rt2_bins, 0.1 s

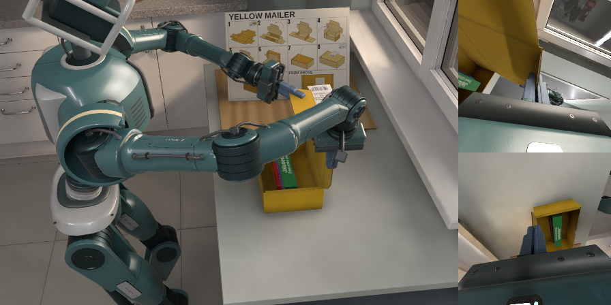R 570 -203 205, -1 21 -98, -99 11 3, 2. L 563 42 239, 65 -74 -15, 19 -3 98, 2. Base. Camera 180 -1105 1056, 12 76 -64, 98 -19 -5

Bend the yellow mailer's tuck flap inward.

0 128 128 128 128 128 128 248 128 128 125 124 106 129 247 128 128 128
